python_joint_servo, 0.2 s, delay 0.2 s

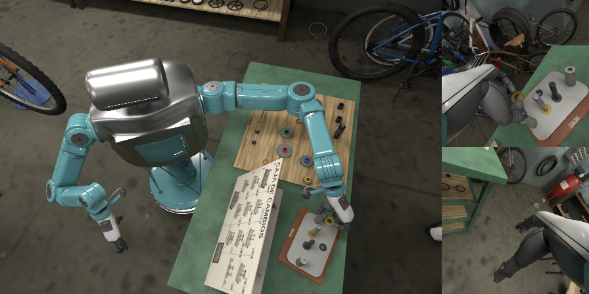R joints 31 42 -23 144 31 -107 48, 425 -226 17, -10 0 -100, 100 0 -10, 96, tips 15 -12 123, 21 106 124, 4 106 125. L joints 117 72 -95 86 72 -65 52, 618 487 147, 7 -15 -99, -86 -51 2, 11, tips 18 -28 107, 18 -64 108, 7 -44 65. Torso joints 170. Base. Camera 740 138 1026, -49 8 -87, 26 96 -6
right.servo_j([0.546, 0.729, -0.393, 2.511, 0.540, -1.868, 0.831])
right.gripper.move(0.096)
right.move_thumb(0.015, -0.012, 0.123)
right.move_index(0.021, 0.106, 0.124)
right.move_middle(0.004, 0.106, 0.125)
left.servo_j([2.041, 1.255, -1.665, 1.509, 1.265, -1.138, 0.906])
left.gripper.move(0.011)
left.move_thumb(0.018, -0.028, 0.107)
left.move_index(0.018, -0.064, 0.108)
left.move_middle(0.007, -0.044, 0.065)
torso.move(0.170)
base.move(0.000, 0.000, 0.000)

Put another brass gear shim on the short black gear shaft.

right.servo_j([0.543, 0.729, -0.393, 2.510, 0.539, -1.865, 0.830])
left.servo_j([2.010, 1.083, -1.671, 1.455, 1.173, -1.178, 1.137])
left.gripper.move(0.000)
left.move_thumb(0.016, -0.030, 0.105)
left.move_index(0.019, -0.059, 0.106)
